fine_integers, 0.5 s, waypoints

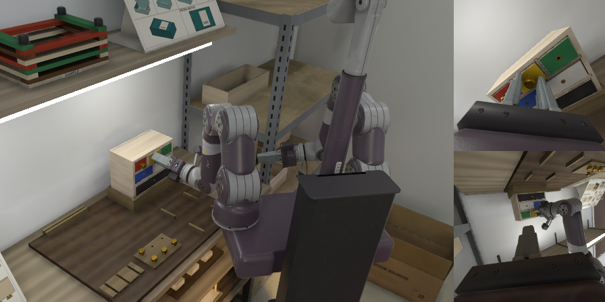R 421 0 211, 26 93 -26, -96 28 1, 0. L 487 360 187, 73 69 0, 44 -46 -77, 30. Base. Camera -866 490 1042, 83 -23 -51, -22 -97 8
42105,6,21092,-11529,15483,9043,0,48716,35990,18667,-16901,1058,-11639,3031,0,0,0

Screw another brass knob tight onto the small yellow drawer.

42114,12,21090,-11531,15485,9037,40,48737,35999,18678,-17207,-83,-12629,1514,1,3,0
